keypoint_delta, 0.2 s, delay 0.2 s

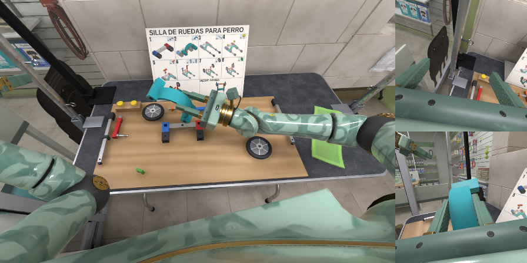R -45 368 347, -94 -12 31, 32 -18 93, 40. L -455 247 288, -25 50 83, 97 5 26, 110. Base. Head -13 57. Camera 590, 0 84 54, 100 0 0

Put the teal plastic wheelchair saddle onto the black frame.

R490501485506563471481568457 L500500500
